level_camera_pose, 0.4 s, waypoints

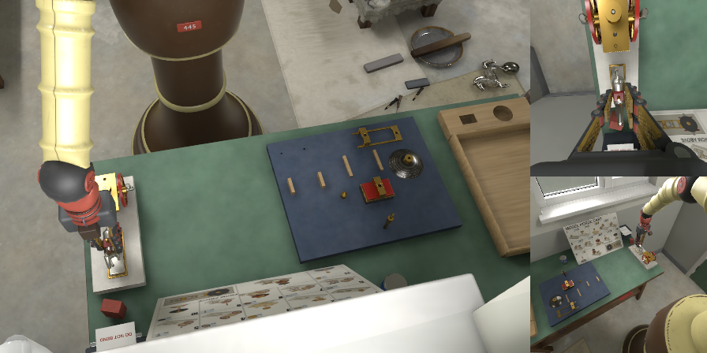R -289 1020 397, 1 100 -1, 98 -1 20, 24. Camera 1126, 3 88 48, 100 -4 0
R428755349501600499598499520024

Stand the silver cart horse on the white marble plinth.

R428757349501600499598499520012
